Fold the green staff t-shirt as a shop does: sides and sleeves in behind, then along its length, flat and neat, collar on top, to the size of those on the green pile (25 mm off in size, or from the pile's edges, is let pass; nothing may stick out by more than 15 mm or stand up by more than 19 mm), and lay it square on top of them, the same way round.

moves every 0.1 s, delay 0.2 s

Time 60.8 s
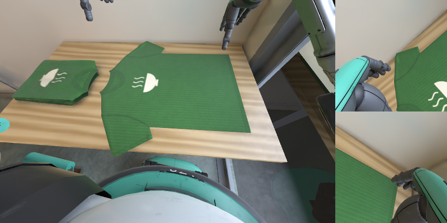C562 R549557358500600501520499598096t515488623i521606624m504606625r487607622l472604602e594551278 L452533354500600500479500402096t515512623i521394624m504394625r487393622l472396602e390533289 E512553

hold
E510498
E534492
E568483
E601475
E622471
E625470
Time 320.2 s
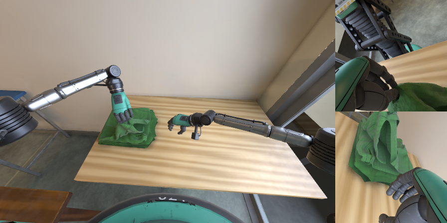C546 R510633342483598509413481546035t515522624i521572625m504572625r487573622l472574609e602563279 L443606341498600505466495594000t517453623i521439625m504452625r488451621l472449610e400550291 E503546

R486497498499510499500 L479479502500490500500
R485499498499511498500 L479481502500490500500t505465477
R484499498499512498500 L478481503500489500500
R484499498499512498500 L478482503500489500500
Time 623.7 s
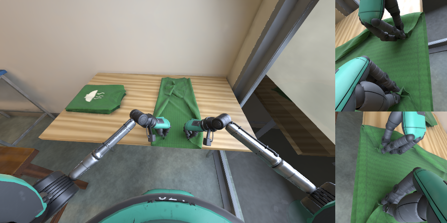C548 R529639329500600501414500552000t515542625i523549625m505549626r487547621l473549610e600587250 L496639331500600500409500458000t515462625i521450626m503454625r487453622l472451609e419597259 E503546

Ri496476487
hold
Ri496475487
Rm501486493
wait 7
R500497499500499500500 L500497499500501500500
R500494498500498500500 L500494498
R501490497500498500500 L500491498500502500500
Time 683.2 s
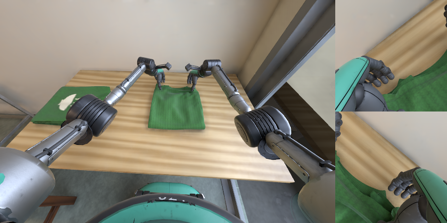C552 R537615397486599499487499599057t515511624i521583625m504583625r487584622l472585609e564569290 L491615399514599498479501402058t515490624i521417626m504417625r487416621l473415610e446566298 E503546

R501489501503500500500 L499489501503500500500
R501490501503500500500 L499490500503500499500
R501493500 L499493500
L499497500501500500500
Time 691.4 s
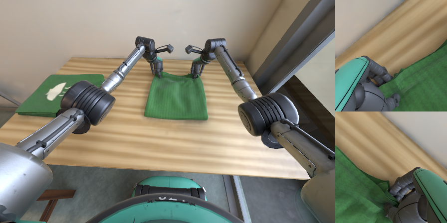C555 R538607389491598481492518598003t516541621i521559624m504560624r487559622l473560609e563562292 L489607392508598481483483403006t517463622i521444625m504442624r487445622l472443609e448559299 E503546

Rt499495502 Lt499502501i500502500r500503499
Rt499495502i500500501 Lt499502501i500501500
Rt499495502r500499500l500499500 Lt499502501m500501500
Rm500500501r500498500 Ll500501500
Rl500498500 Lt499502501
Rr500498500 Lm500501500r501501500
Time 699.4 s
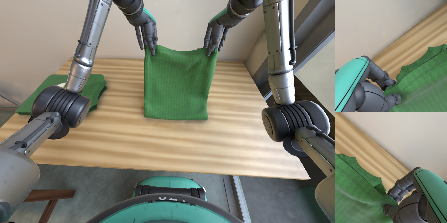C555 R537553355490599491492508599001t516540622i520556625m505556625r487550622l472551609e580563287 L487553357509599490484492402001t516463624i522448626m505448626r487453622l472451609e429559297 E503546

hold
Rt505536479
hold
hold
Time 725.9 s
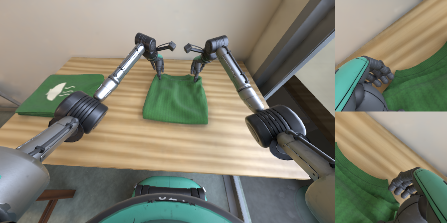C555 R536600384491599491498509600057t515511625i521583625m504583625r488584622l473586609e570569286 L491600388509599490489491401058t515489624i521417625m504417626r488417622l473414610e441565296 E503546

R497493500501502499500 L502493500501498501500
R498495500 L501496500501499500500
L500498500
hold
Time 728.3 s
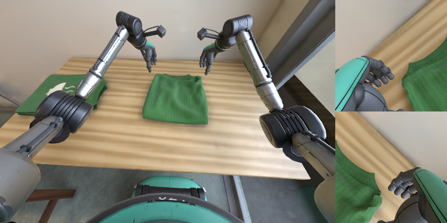C555 R548584376496599490488510599057t515511625i521583625m504583625r488584622l473586609e580568284 L478583379504599489479490403057t515489624i521417625m504417626r488417622l473414610e428563294 E503546

R522487481498492498500 L475488482499508502500
R523489480498492498500 L475489481498508502500
R523490479499492499500 L474491481498508501500
R523492478499491499500 L474492481499509501500
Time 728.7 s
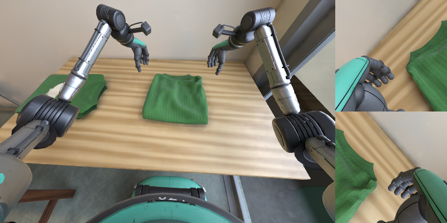C555 R557579368500599488478512597057t515511625i521583625m504583625r488584622l473586609e588568280 L468578372500599488468489406057t515489624i521417625m504417626r488417622l473414610e419564291 E503546

R522493478499491499500 L474493480499509502500
R521493479499492498500 L475494480499508502500
R521495479499492498500e519498486 L475495481499508501500
R520496480499492499500 L477497482500508501500
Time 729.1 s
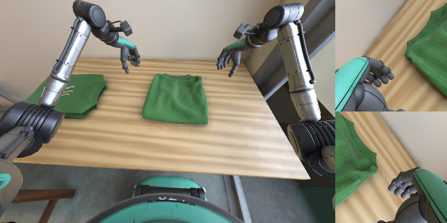C555 R566576359503599488466513593057t515511625i521583625m504583625r488584622l473586609e595568275 L457575364496599487458487410057t515489624i521417625m504417626r488417622l473414610e410565286 E503546

R518498482499493499500 L479497483500507501500
R515498484500494499500 L482498485500506501500
R513499487500495499500 L485499487499505501500
R508499492499497500500 L491500492
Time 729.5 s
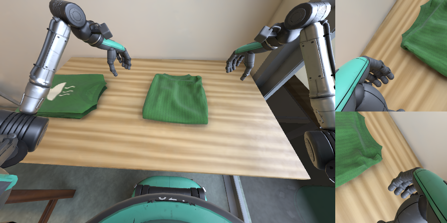C555 R573575352506599488457514589057t515511625i521583625m504583625r488584622l473586609e602568269 L448574357494599488449487415057t515489624i521417625m504417626r488417622l473414610e403565280 E503546

R503500497 L496500497
hold
R500500500500500500500
R499500500t500503500i500497500m500498501r500497500l500497500 L502499501t500497500i500503500m500502500r500502500l500501500
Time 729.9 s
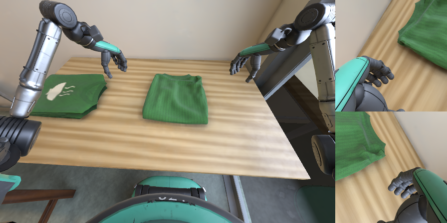C555 R576575350507599487455514588057t515511625i521583625m504583625r488584622l473586609e603568267 L446575355493599488447486416057t515489624i521417625m504417626r488417622l473414610e401565278 E503546

R495500504500502500500t500504500i500498500m500499501 L507499505500499499500t500494500l500503500
R489500509500503501500t500513499i500493500m500497500l500498500 L512500509500497499500t500498500l500501500
R485501513500504502500t500502500i500499500m500499500 L516501513500495498500t500494500i500503500m500502500r500501500l500501500
R483501514500505502500t500498500m500499500 L519502514500495498500t500501500i501500500m500501500
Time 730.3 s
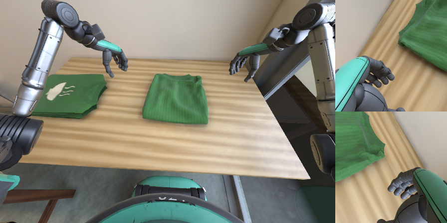C555 R574575351506599487457514589050t515516624i521580625m504582626r488581622l473583609e602568269 L448574357494599487448486415051t515486624i521419625m504419626r488418622l473417610e403565280 E503546

R481501515500506502500 L521502515500494498500
R480502516500506502500 L523503516499494498500i500499500
R479504517500507502500 L523503517500494498500
R479506518500507502500t500499500 L524505518500494498500
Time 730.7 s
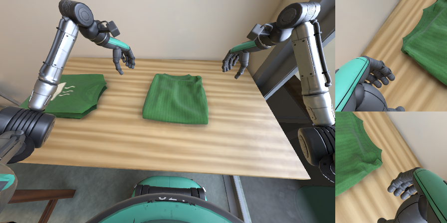C555 R566575357502599486463513592051t515514624i521580625m504581625r488581622l473583609e597568274 L457575363498599486455487412051t515486624i521420625m504420626r488419622l473417610e410565285 E503546

R478506518500507502500 L524506518500493498500
R478507518501506503500 L525507518500493498500
R479508518501506503500 L524508518500494498500
R479511517501506502500 L524509518500494498500
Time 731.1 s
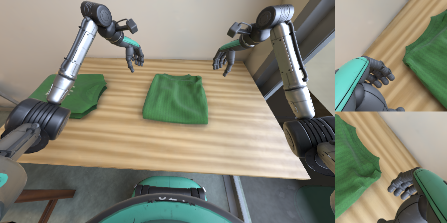C555 R557578365497599486472513595052t515514624i521580625m504581625r488581622l473583609e590568279 L467578371502599485463487408052t515486624i521420625m504420626r488419622l473417610e418564290 E503546

R480511517500506502500 L523510517501494498500
R480512516500506502500 L522512516501494498500
R482513516501505501500 L520513515501495498500
R483514515501505501500 L519514515501495498500
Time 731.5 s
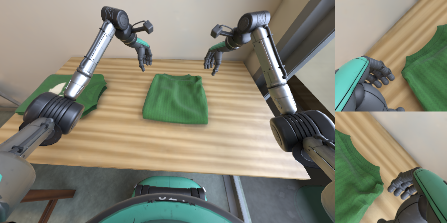C555 R548582372493599486479512597052t515514624i521580625m504581625r488581622l473583609e583568283 L477582378506599486470488405052t515486624i521420625m504420626r488419622l473417610e427563294 E503546

R484514514501505501500 L518514514501496499500
R485514513501504501500 L517514513500496499500
R487515512501503501500 L515515512500497499500
R488515511500503501500 L514516510500497499500
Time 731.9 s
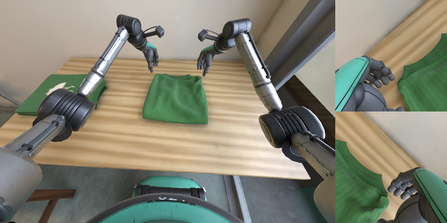C555 R542588378491599488486511598052t515514624i521580625m504581625r488581622l473583609e577568285 L484588384509599486476489404052t515486624i521420625m504420626r488419622l473417610e434562296 E503546

R490515510 L512515509501497500500
R490515509501502500500 L511514509
R492516507501502500500 L509515508501498500500
R493517506 L508517507
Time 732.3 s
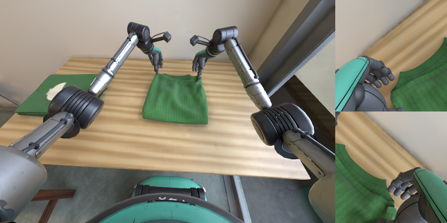C555 R537595382489599488489511599052t515514624i521580625m504581625r488581622l473583609e572567287 L490594388510599487479489403052t515486624i521420625m504420626r488419622l473417610e441561297 E503546

R495518506500501500500 L507520505
R495518505 L505520504500499500500
R497517504 L504519503
R498515502 L503515502
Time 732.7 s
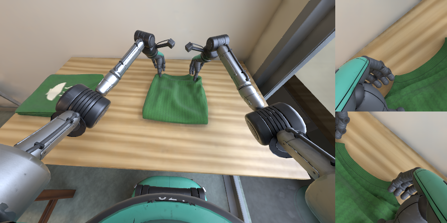C555 R535602385489599488490511599052t515514624i521580625m504581625r488581622l473583609e569568287 L493602391510599487481489402052t515486624i521420625m504420626r488419622l473417610e445561298 E503546

R498509501 L502509501
hold
R500501500500501500500
hold
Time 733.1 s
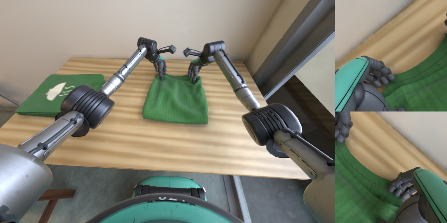C555 R534606386489599488490511599052t515513624i521580625m504580625r488581622l473583609e567568288 L493606392510599487482489402052t515486624i521420625m504420626r488419622l473417610e447561298 E503546

hold
hold
Rt500501500
hold
Lt500501500
L500501500
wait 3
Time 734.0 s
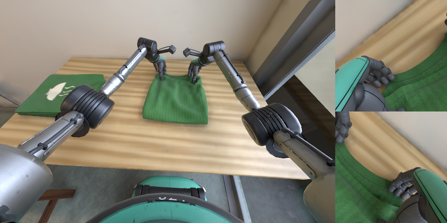C555 R534606386489599489491510599052t515513624i521580625m504580625r488581622l473583609e567568288 L493606392510599487482489402052t515487624i521420625m504420626r488419622l473417610e447561298 E503546

Rm499502500
hold
Lt500500501
R500500499501500500500t500505500i500495500m500496500r500495500l500495500 L500499500501500500500t500495500i500505500m500505500r500505500l500503500
R499499497502499500500 L499498498503499500500
R499499495502499501500t500505500i500495500m501495500r500495500l500495500 L499499496t500495500i500505500m500505500r500505500l500503500
R500499495t500505500i500495500m500496500r500495500l500495500 L499499496t500496500i500505500m500506500r500505500l500503500
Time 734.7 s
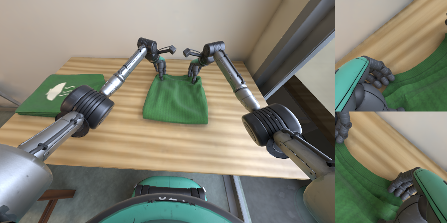C555 R534606386489599490491509599047t515515625i521577625m504578625r488577622l473579609e568569287 L493606391510599489482491402046t515485625i521423625m504424626r488423622l473419610e446563297 E503546

R500500496500500500500t501504500i500495500m500496500r500495500l500495500 L499500496t500496500i500505500m500506500r500505500
R500500497499500500500t501504500i500495500m500496500r500495500l500495500 L499500496499500500500t500496500i500505500m500506500r500505500l500503500
R500500497498500500500t501504500i500495500m500496500r500495500l500495500 L500500496498500500500t500496500i500505500m500506500r500505500l500503500
R501500497498500500500t500504500i500495500m500496500r500495500l500495500 L500499496t500496500i500505500m500506500r500505500
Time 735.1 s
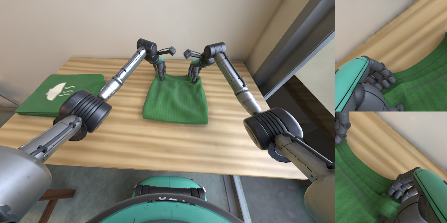C555 R534606384489599490490509599036t515520624i521571625m504573625r488571622l473573609e569571285 L493606390510599489482491402035t515480624i521429625m504430626r488428622l473422610e444565296 E503546

R501500496498500500500t500504500i500495500m500496500r500494500l500495500 L500499497498500500500t500496500i500505500m500506500r500505500l500503500
R500500496498500499500t500505500i500495500m500496500r500494500l500495500 L499500496498500500500t500495500i500505500m500506500r500505500l500503500
R500500496498500499500t500505500i500495500m500496500r500494500l500495500 L500500496497500500500t500495500i500505500m500506500r500505500
R500500497497500500500t500505500i500495500m500496500r500494500l500495500 L499500496497500501500t500495500i500505500m500506499r500505500l500504500
